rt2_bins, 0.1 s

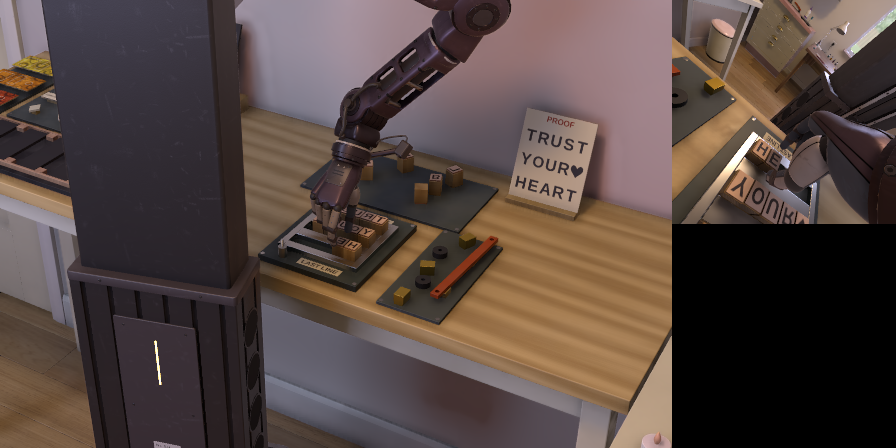R 113 -212 877, 1 0 -100, -96 27 -1, 20, tips 12 17 105, 13 62 105, 5 36 60, -9 34 52, -18 33 48. Base. Camera -1359 -616 1858, 81 23 -53, 27 -96 -1

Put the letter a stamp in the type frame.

0 138 129 128 128 128 117 189 128 128 128 128 128 128 128 128 128 128 128 130 128 128 128 128 128 128
